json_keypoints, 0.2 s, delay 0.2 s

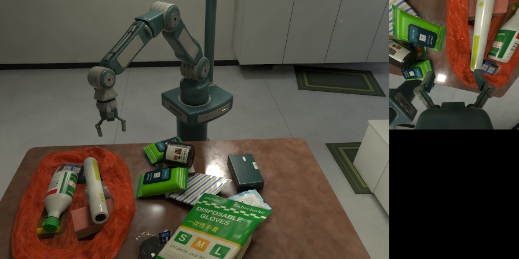R 249 -539 250, 20 -6 -98, -26 -97 1, 70. Base. Camera 1132 -860 943, -63 49 -60, 61 79 1
{"arm": {"points": [225.4, -531.5, 367.6, 260.8, -495.3, 249.9, 237.8, -582.3, 250.6]}, "base": [0.0, 0.0, 0.000]}

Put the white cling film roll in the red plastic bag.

{"arm": {"points": [218.9, -518.0, 375.4, 253.3, -481.3, 257.6, 230.4, -568.3, 258.1]}}
